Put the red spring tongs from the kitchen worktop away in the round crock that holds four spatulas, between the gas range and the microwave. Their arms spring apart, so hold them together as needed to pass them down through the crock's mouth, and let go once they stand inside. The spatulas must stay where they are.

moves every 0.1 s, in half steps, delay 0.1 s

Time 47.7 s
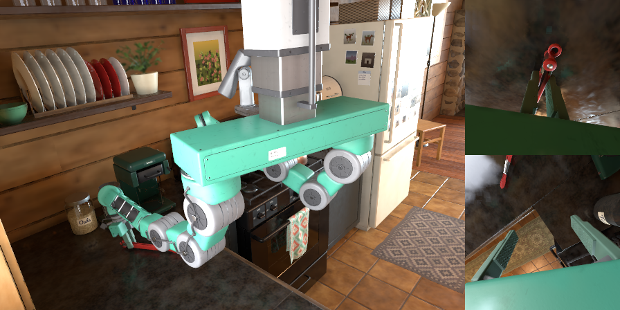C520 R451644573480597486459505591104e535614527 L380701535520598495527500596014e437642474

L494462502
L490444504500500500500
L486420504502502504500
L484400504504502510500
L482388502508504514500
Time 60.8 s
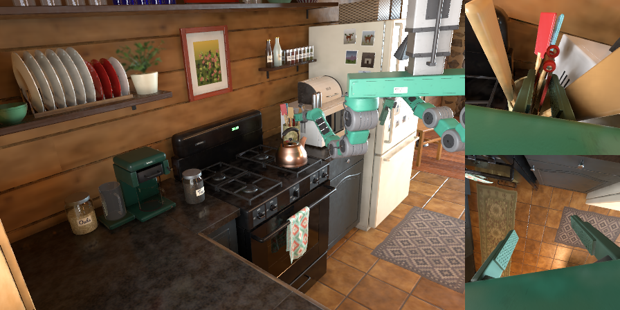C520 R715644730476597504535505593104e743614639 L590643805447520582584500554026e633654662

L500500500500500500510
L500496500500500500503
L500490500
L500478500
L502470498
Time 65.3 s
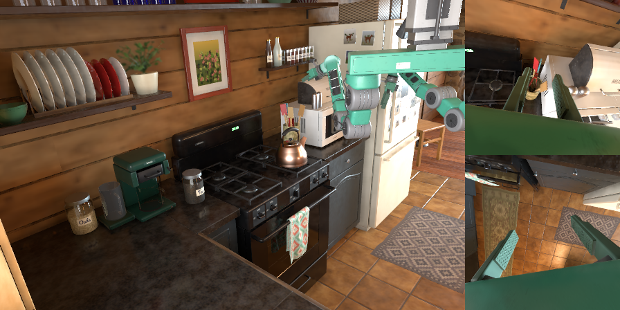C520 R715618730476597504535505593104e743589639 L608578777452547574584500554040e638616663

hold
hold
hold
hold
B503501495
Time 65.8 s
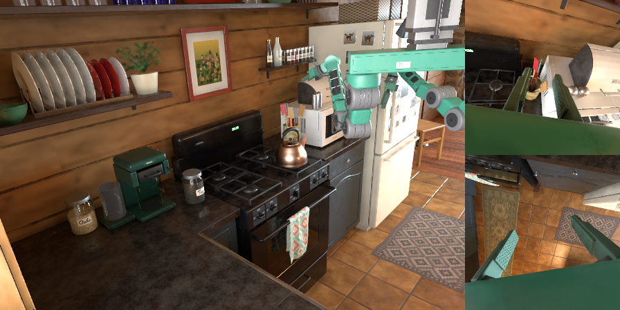C520 R715619730476597504535505593104e743589639 L608578777452547574584500554040e638615663

B512502482
B523502466
B533503450
B541503439
B547504430
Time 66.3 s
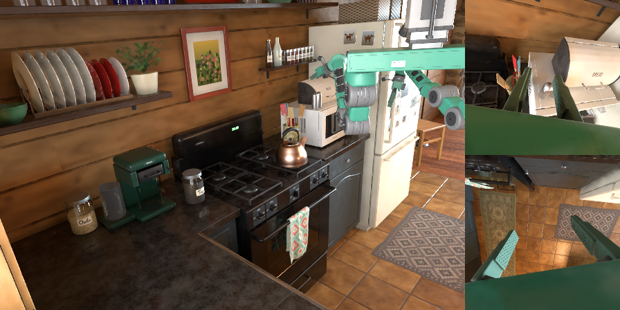C520 R732619737477597507545505589104e748589643 L630578795460547579589500545040e645615675

B550503427
B549503428
B545503433
B539503440
B531502453
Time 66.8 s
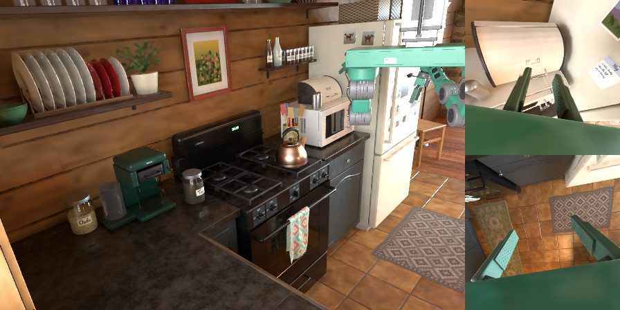C520 R773618747479597512566505575104e765589652 L689578829481547586598500521040e674615709

B521502468
B510501484
hold
hold
hold
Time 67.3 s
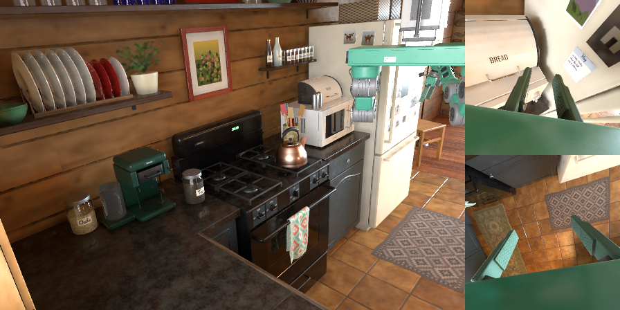C520 R786619748480597514572505569104e772589654 L709578836488547588599500513040e688615720

hold
hold
L486502496498496498497
L470504491496492498496
L440508483490486494500
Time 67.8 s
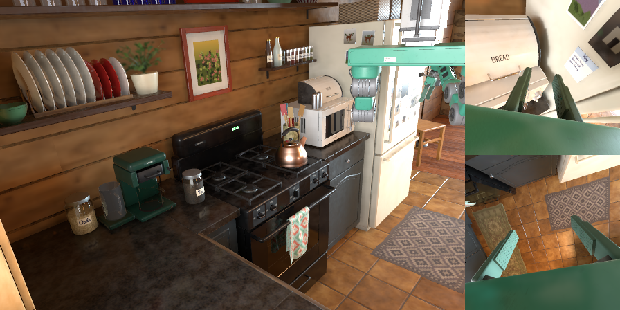C520 R786619748480597514572505569104e772589654 L708579835487547587599499515040e687615720

L416512476486480492500
L389516470482474490500
L375518465480470490494
L369518461478468488500
L369518459476468488496
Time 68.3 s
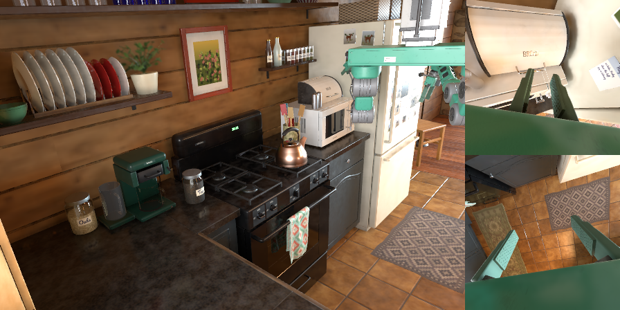C520 R786619748480597514572505569104e772589654 L684582829476559577594495533030e681615719

L369518459476468488500
L369520459476466488500
L369518459478466488500
L371518459478468490495
L371516457478468490500
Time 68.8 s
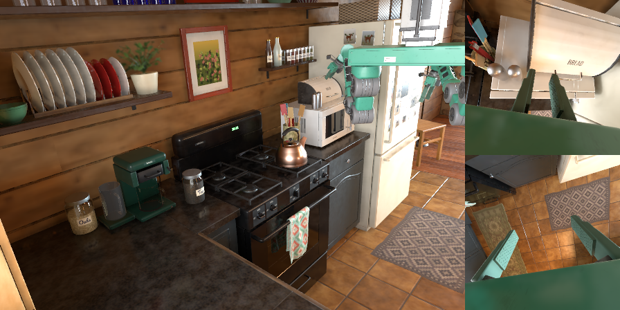C520 R786619748480597514572505569104e772589654 L652586819465575556581494559026e670610721

L373516457478468488500
L373516457478468488500
L375516459478468488497
L375518459478468488500
L379518465478468488500
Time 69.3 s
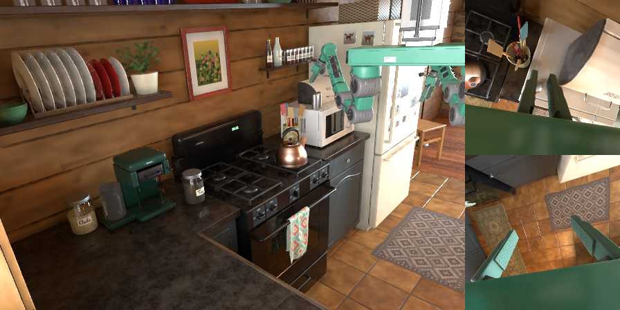C520 R786619748480597514572505569104e772589654 L622590809462587532562499578019e658602721

L388530478480470490500
L400538494482474492500
L414552510484476492500
L423558524486478492500
L429564535486480492500
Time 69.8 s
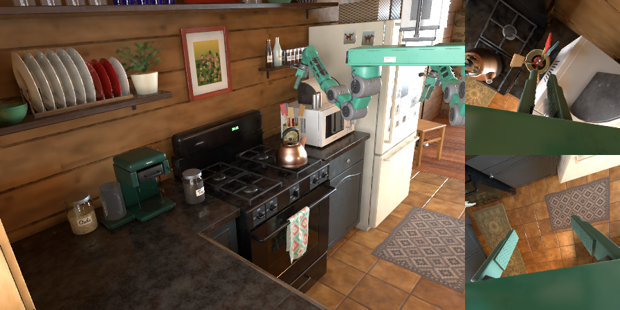C520 R786619748480597514572505569104e772589654 L597599806465593509543508590019e646594726

L431566539488480494500
L437564539490484496500
L443562539492486496500
L453554533496492498500
L461542529498496500500
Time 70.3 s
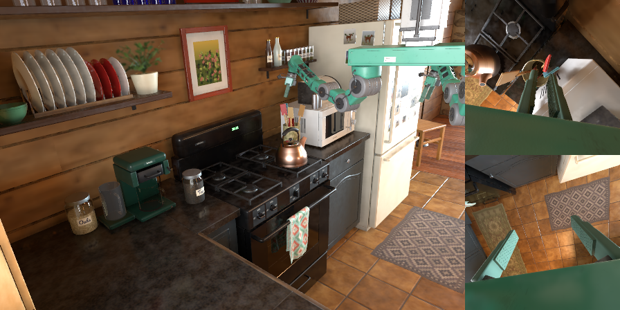C520 R786619748480597514572505569104e772589654 L581615815470595494529515594019e636590737

L476532521
L486520516502500500500
L494508508
hold
L500500502
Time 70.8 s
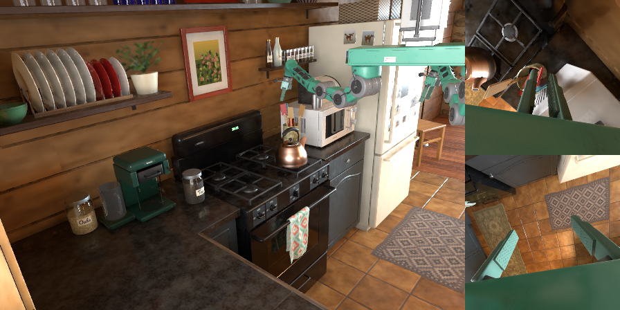C520 R786619748480597514572505569104e772589654 L576620818471595493528515595019e633589741

hold
hold
L498510500500502500500
L496520502498504498500
L492534500498504498500
L490536502498504498500
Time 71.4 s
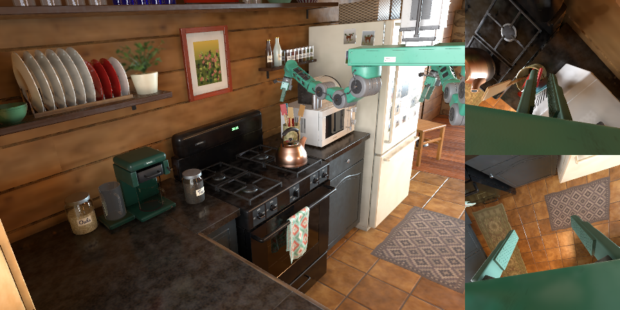C520 R786619748480597514572505569104e772589654 L576622818471595494530515594019e633590741

L490540500
L490534500
L492526500
L494520498500502500488
hold
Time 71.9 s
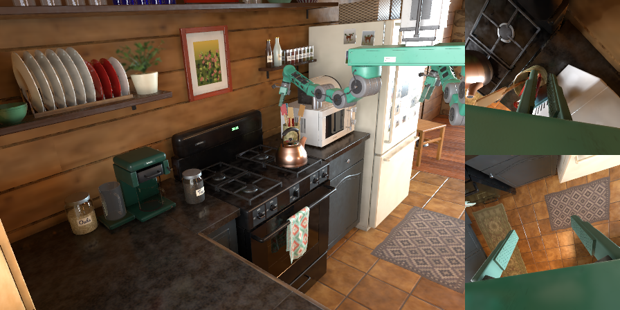C520 R786619748480597514572505569104e772589654 L573630818472596493531516594019e631593740

L500504500
hold
hold
L500500500500500500497
hold
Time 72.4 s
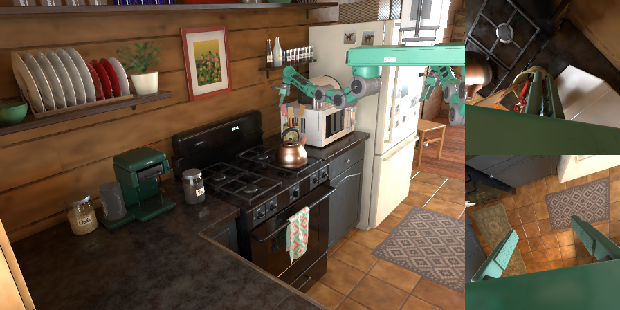C520 R786619748480597514572505569104e772589654 L573632818472596494532516593006e631594740

L500498498504508498500
L500496498506520496500
L500496496510534492500
L502494496514546490500
L500494494516552490500
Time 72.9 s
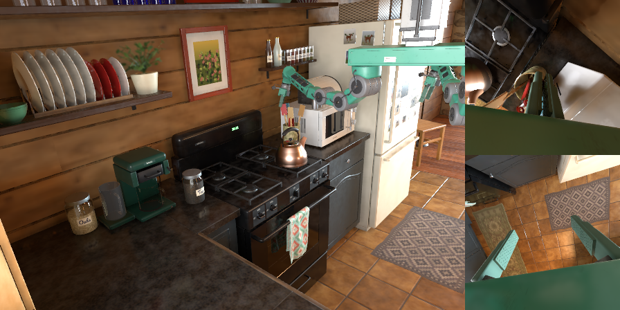C520 R786619748480597514572505569104e772589654 L573631818474596500544511589005e631598737

L502494494516554490500
L502494496516552492500
L504494496516552492500
L506498494514552492500
L506496494514554492500
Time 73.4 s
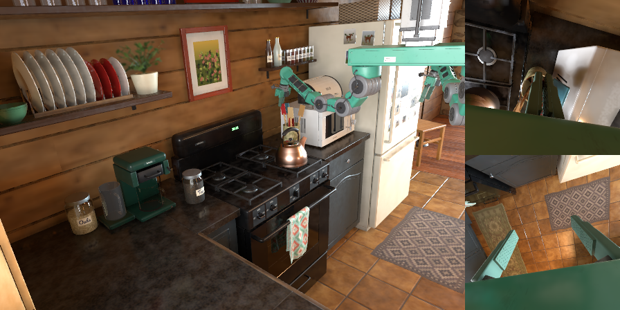C520 R786619748480597514572505569104e772589654 L574630817486596523578497563005e629607729

L506496492514554492500
L506496490514554492500
L506496490514552494500
L506496490516552494500
L506498488516552494500
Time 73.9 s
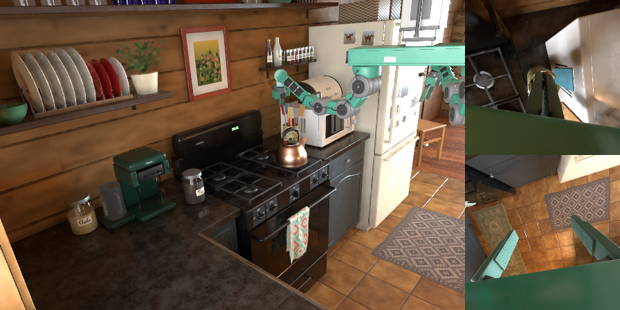C520 R786619748480597514572505569104e772589654 L575629815505593536597486522005e625609724

L506500486516552494500
L504498488512544496500
L502498492510532498513
L500498496504518498500
hold
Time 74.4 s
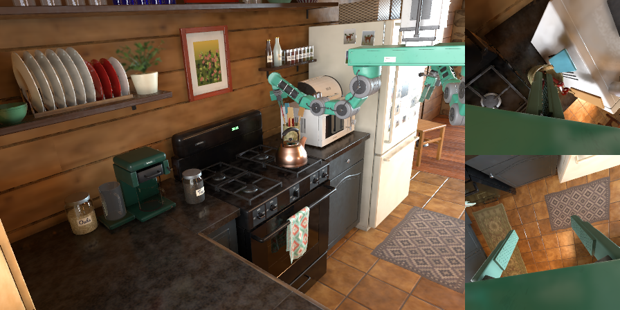C520 R786619748480597514572505569104e772589654 L577629812523588541597483482005e621608721

L502500500500502500500
hold
hold
hold
L498492498
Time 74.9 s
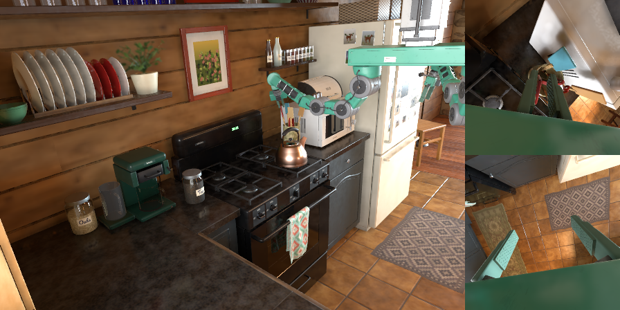C520 R786619748480597514572505569104e772589654 L577629812525588541596483479019e620608721

L496484492
L492468486
L494460478500498502507
L511458474502496508500
L533468473502492512512
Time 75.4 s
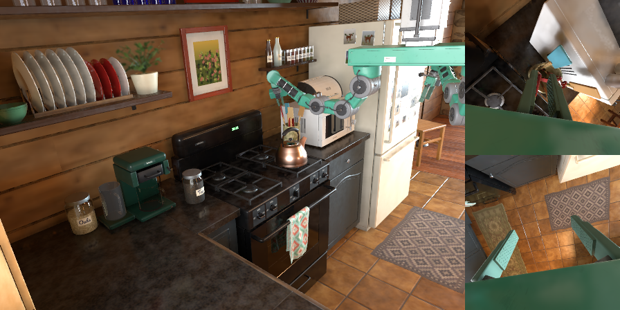C520 R786619748480597514572505569104e772589654 L576624810524588541596483479019e620606720

L559480473502490518500
L573486472502486522516
L579492472503486524500
L579500472503486524506
L575506474503486524500
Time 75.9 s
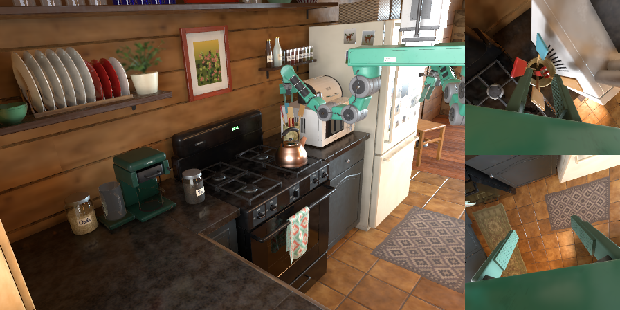C520 R786619748480597514572505569104e772589654 L589618803506589545599499488036e632617714

L575512476501486524503
L571514475502488522500
L564514477502490520500
L548512481502492514500
L534508487502494510500
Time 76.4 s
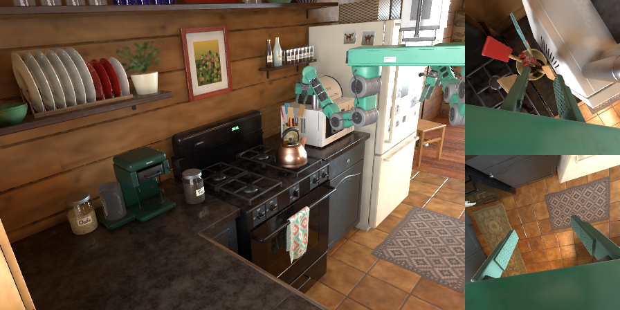C520 R786619748480597514572505569104e772589654 L606620797484587547598518499044e648629705

hold
L506502498
hold
hold
hold
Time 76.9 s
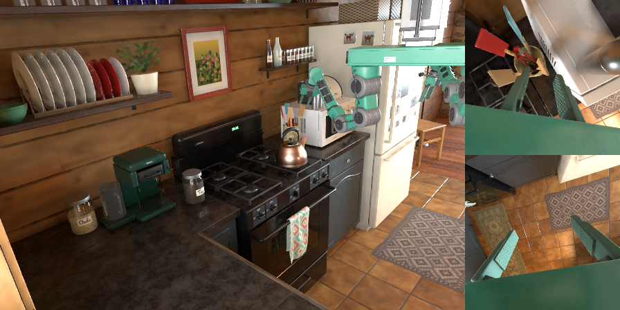C520 R786619748480597514572505569104e772589654 L610621795479586547597523502044e652632701

hold
hold
L500500498
hold
hold
hold
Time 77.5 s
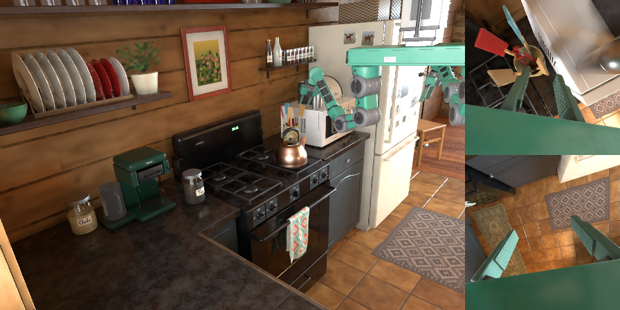C520 R786619748480597514572505569104e772589654 L611621795479586547597523502044e652632701

L498508504
L498516508
L496526512
L494528514500498500500
L494530516
